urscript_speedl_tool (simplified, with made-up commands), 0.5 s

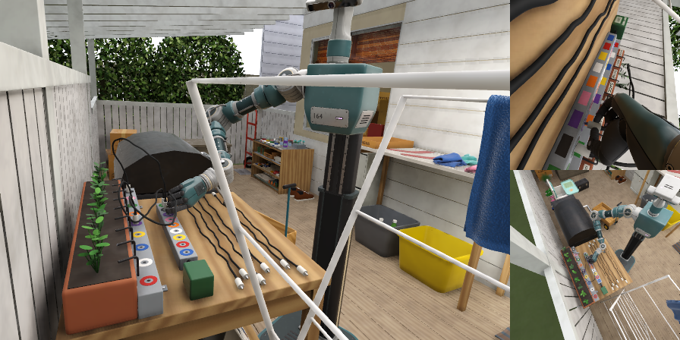R -254 369 903, -90 44 -4, 5 0 -100, 2, tips 17 35 106, 18 57 108, 6 45 63, -10 43 56, -22 42 51. Base. Camera 421, 2 25 97, 100 -6 0

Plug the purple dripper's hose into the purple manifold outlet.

speedl(in_tool([0.001, -0.001, 0.001, -0.01, 0.01, 0.01]), a=5)
rq_move(255)
set_thumb([-0.001, 0.006, -0.004])
set_index([0.001, -0.006, -0.004])
set_middle([0.000, 0.000, 0.000])
set_ring([0.000, 0.000, 0.000])
set_little([0.000, 0.000, 0.000])
set_base([0.000, 0.000, 0.000])
